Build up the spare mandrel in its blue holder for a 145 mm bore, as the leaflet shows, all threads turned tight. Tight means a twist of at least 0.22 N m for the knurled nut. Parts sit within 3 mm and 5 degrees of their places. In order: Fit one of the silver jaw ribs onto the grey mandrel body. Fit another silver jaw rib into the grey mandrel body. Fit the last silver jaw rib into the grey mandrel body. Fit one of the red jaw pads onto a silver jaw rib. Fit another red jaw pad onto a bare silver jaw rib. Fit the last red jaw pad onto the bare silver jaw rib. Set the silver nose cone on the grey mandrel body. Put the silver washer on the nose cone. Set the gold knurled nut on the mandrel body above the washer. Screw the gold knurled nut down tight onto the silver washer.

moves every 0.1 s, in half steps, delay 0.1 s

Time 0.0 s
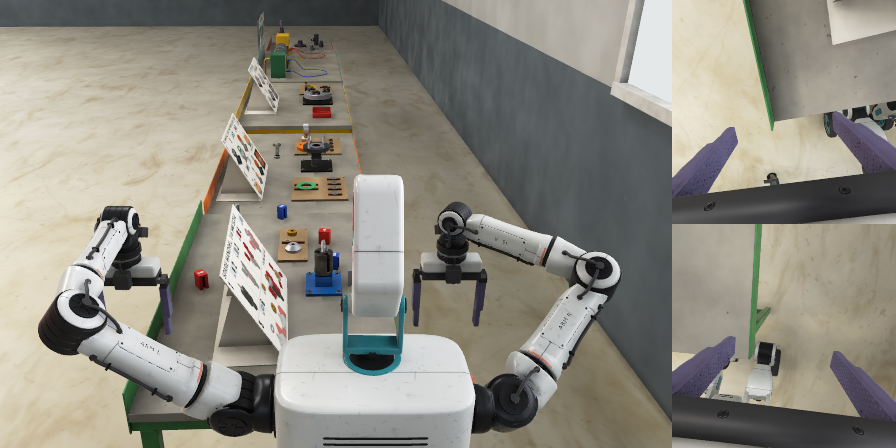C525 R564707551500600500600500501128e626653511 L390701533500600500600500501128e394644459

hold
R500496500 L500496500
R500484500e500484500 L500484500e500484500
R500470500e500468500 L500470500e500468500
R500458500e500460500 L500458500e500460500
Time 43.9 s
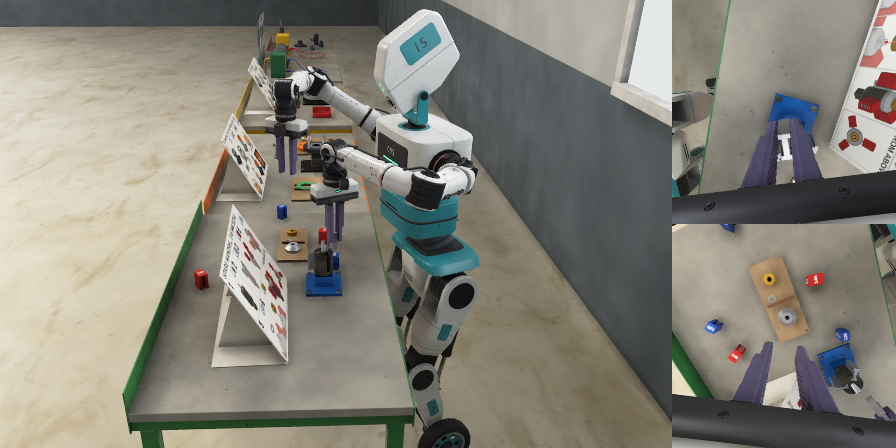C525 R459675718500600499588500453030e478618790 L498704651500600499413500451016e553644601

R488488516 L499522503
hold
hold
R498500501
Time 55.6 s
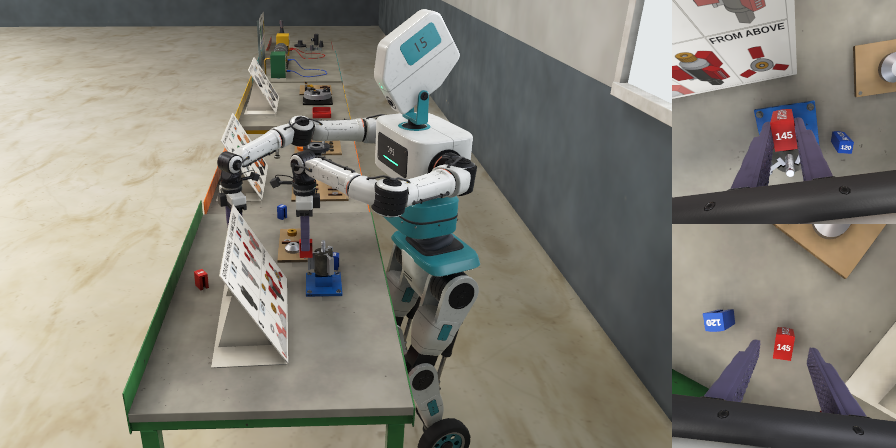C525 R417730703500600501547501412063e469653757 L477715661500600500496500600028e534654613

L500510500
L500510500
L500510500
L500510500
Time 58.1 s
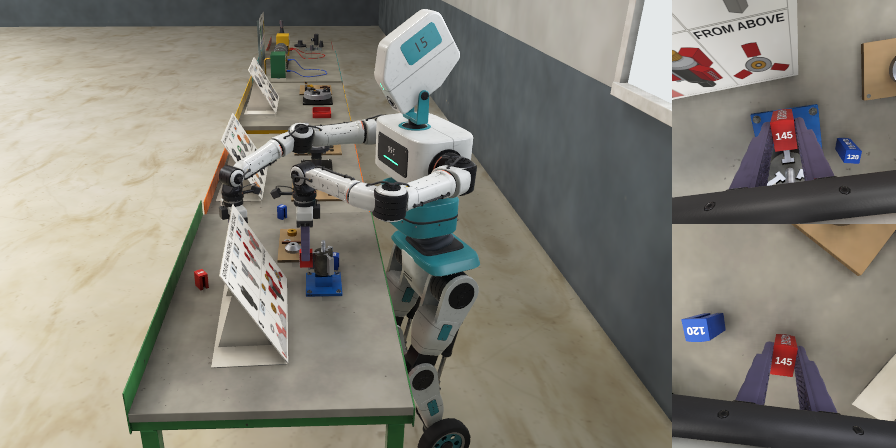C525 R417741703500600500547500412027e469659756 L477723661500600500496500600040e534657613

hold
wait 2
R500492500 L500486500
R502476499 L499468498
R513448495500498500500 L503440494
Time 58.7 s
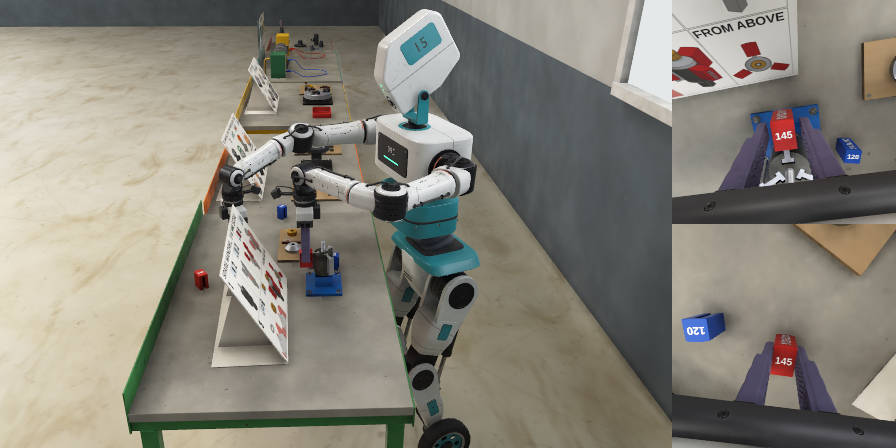C525 R417741703500600500547500412027e469659756 L477722661500600500496500600043e534657613

R532428487500496500500 L508424482
R562432476500490500500e500440525 L528446446
R589446468499484498500e502440524 L545478410
R603456463501478497500 L551500393
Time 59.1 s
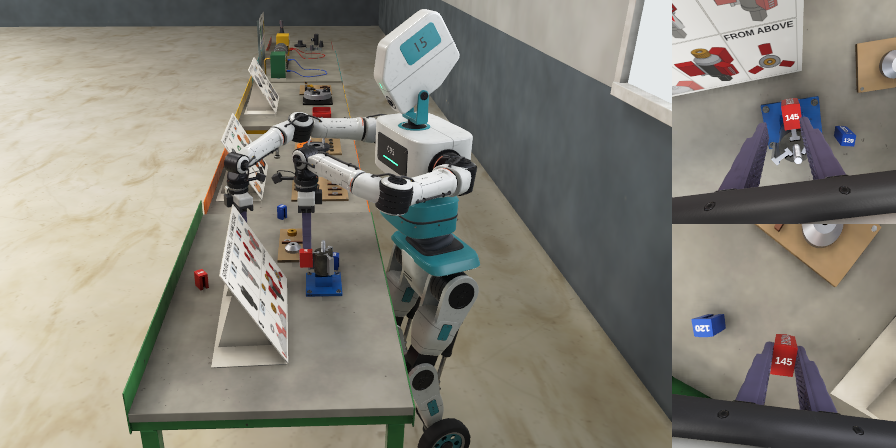C525 R425728700499600499550500414027e468649761 L480709656500600500496500600043e539651610

R606458461501476497500 L552510390e587506446
R606460461502474499500 L552516390
R606462461500474500500 L551516393
R606460461499472498500 L549514401
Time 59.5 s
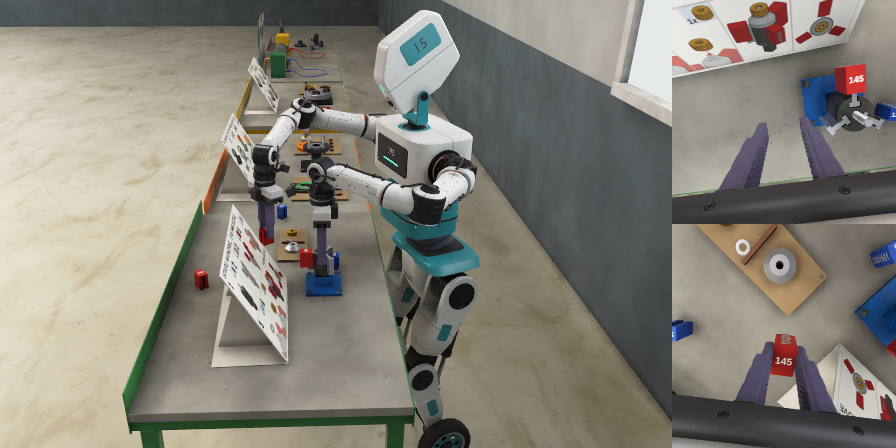C525 R448719692499600500565501424027e470639763 L491711632500600500496500600043e558653597

R606462461501472497500 L543512415500500500500
R606462461501474497500 L529510439
R605460459499474498500 L517506464
R604460462500476500500e528466460 L507502483
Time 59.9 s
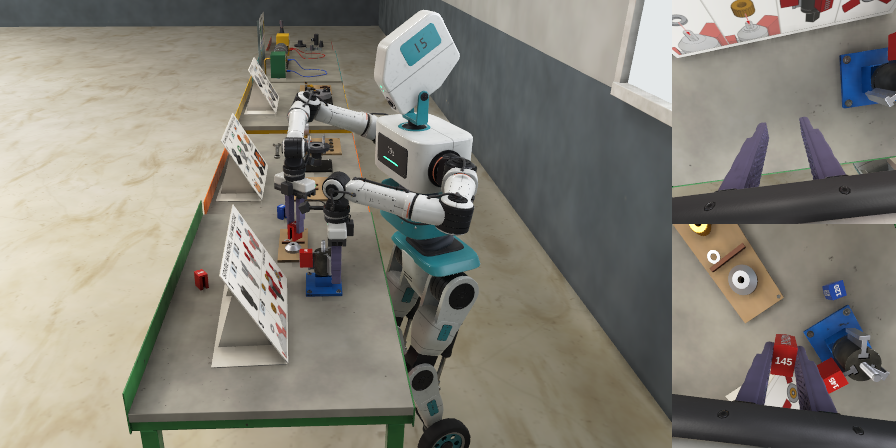C525 R471711683499600500579500439027e474632758 L500714613499600501496499600043e572656593

R601466464502480499500e531470456
R583492469501486497500
R562520476499492498500
R535530488
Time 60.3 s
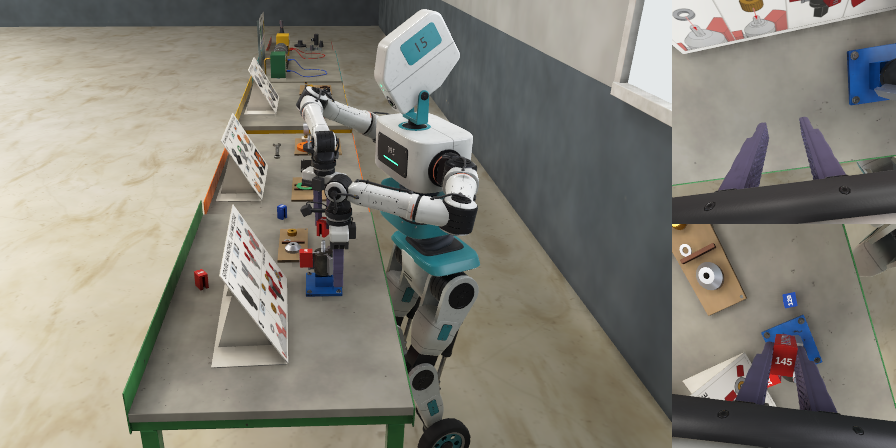C525 R493705676500600500588501452027e480627749 L501714611499600500496500600043e574656592

R510528497500498500500
R500516500
hold
hold
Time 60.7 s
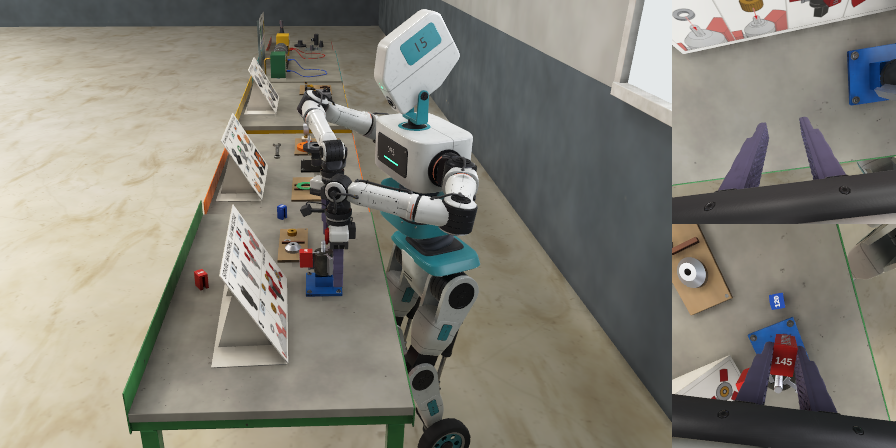C525 R497710674500600500589500454027e480629746 L501714611500600500496500600043e574656592

hold
R498502501
R498504501497500499500
R500508500
R500510500
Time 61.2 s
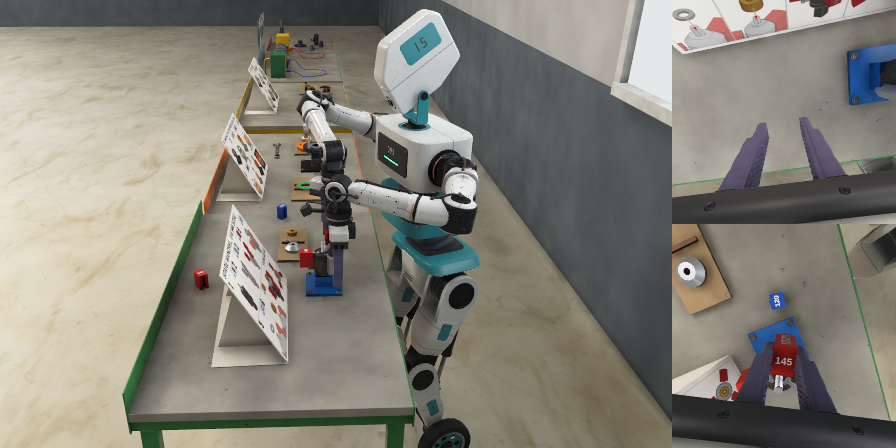C525 R497711674500600499589500454027e480629746 L501714611500600500496500600043e574656592

R500510500
R500510500
R500510500
R500510500
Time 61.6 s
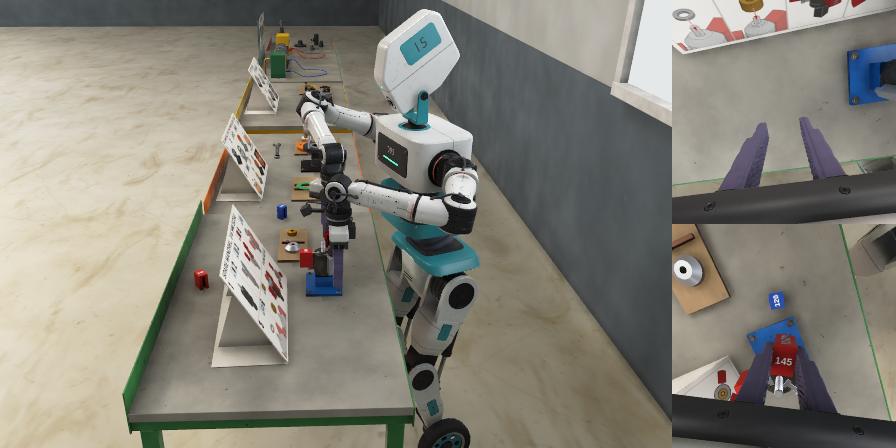C525 R497713674500600499589500454027e480630746 L501714611500600500496500600043e574656592

R500510500
R500510500
R500510500
R501510502
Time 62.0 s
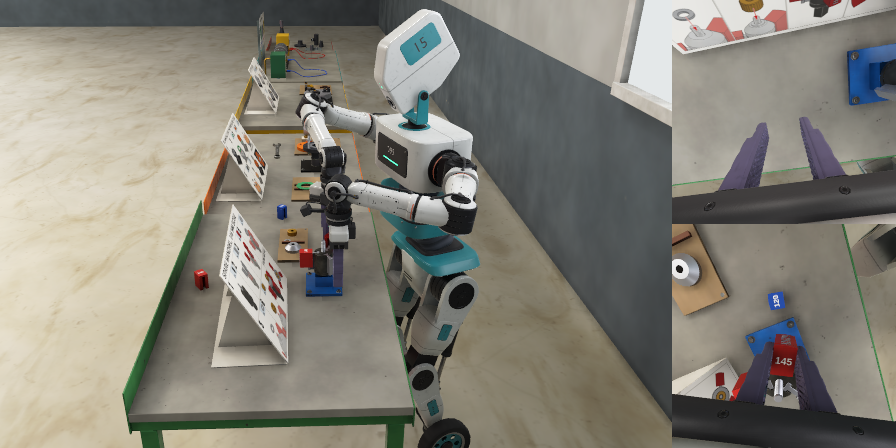C525 R497716674500600499589500454027e479631746 L501714611500600500496500600043e574656592

R501510502
R500510500
R500510500
R500510500
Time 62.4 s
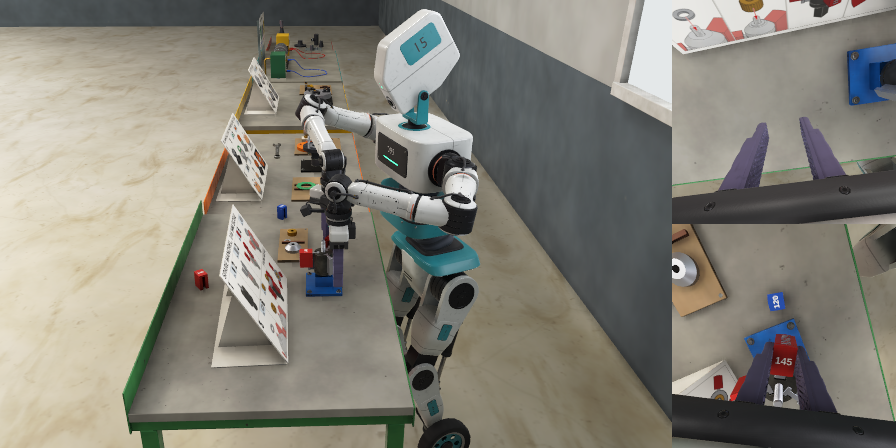C525 R497718674500600499589500454027e479632746 L501714611500600500496500600043e574656592

R500510500
R500510500
R500510500
R500510500
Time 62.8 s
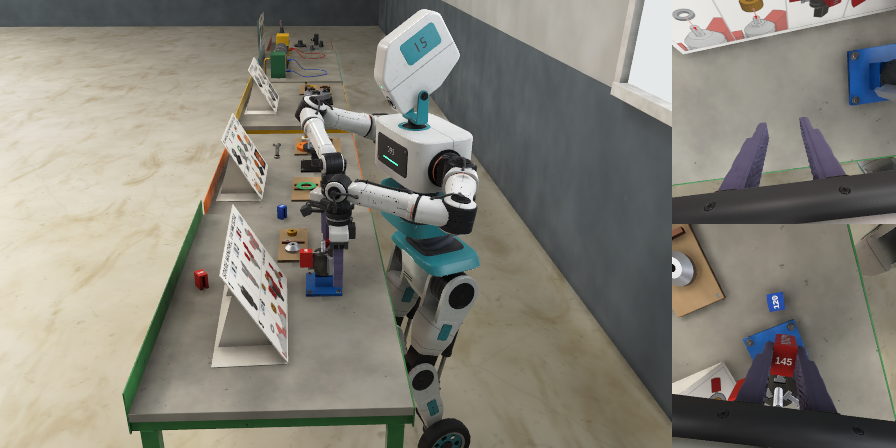C525 R497720674500600499589500454027e479634745 L501714611500600500496500600043e574656592

R500508500
R500508500
R500510500
R500510500
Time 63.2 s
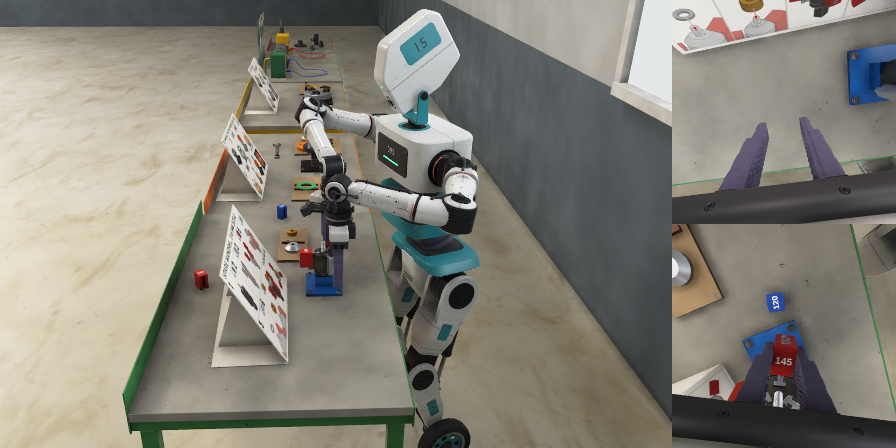C525 R497723674500600499589500454027e478635745 L501714611500600500496500600043e574656592

R500506500
hold
hold
R500500500500500500500
hold
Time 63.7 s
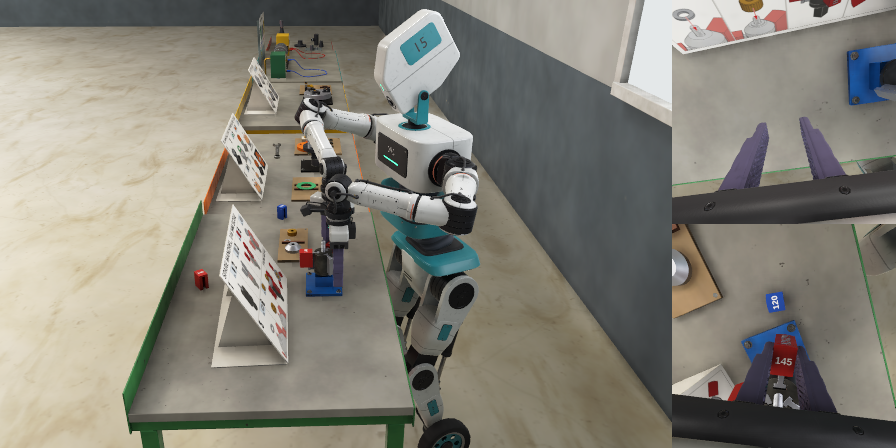C525 R497723674500600499589500454027e478635745 L501714611500600500496500600043e574656592

hold
hold
R500500500500500500515
hold
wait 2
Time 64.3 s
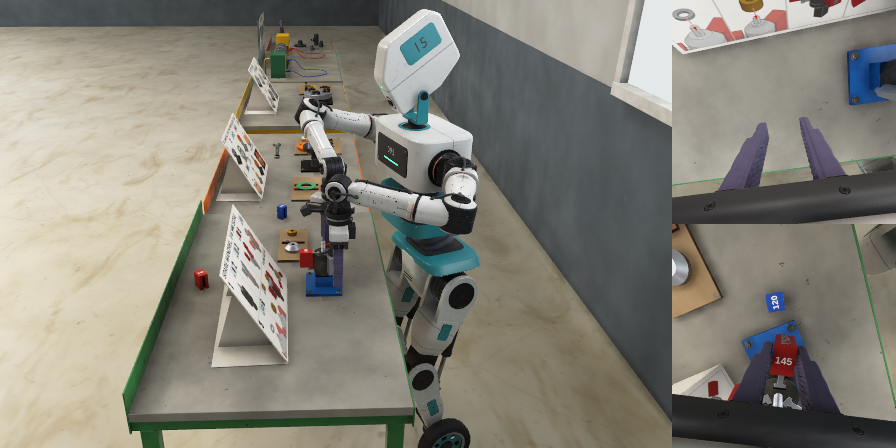C525 R497723674500600499589500454041e478635745 L501714611500600500496500600043e574656592

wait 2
R500498500 L499500503
R500488500 L497500511
R500472500502500499500 L491500525
R499448503 L482500546
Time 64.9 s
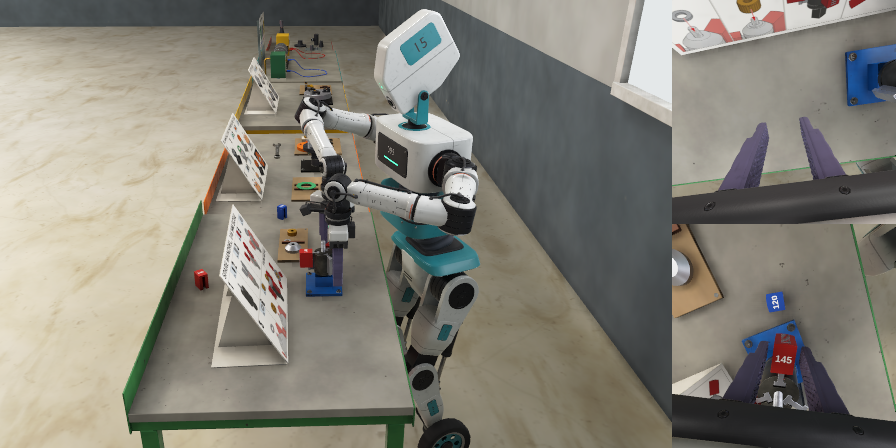C525 R497722674500600499589500454042e478634745 L501714613500600500496500600043e573656592

R499438519500500500521 L476500561
R494452553 L473498564
R491476584 L476498556
R488500600498502501500 L483500541
